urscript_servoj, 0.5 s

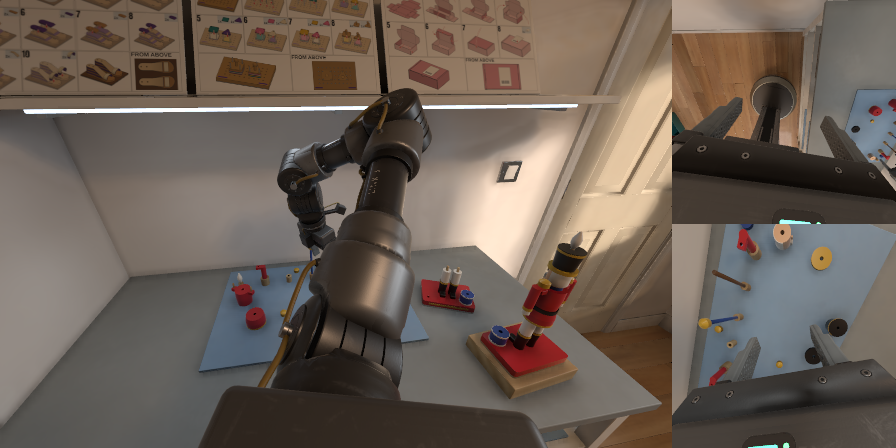R joints 29 125 -55 113 -70 9 46, 146 -705 199, -17 -19 -97, -72 69 -1, 70. L joints 160 -12 -138 77 -27 80 -163, 456 -24 504, 0 0 -100, 0 -100 0, 110. Torso joints 711. Base. Head -85 28. Camera 58 -91 636, 8 -88 -47, -100 -9 0
servoj([0.5111, 2.1755, -0.9671, 1.9760, -1.2191, 0.1598, 0.7961]) # right
rq_move(92) # right
servoj([2.7998, -0.2103, -2.4017, 1.3437, -0.4644, 1.3881, -2.8379]) # left
rq_move(0) # left
set_torso([0.711])
set_base([0.000, 0.000, 0.0000])
set_head([-1.4836, 0.4850])

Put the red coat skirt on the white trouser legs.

servoj([0.1498, 1.9479, -0.4598, 1.8995, -1.2213, 0.1919, 0.6826]) # right
servoj([2.7995, -0.2118, -2.4029, 1.3395, -0.4639, 1.3922, -2.8382]) # left
set_torso([0.710])
set_base([0.000, 0.000, -0.0002])
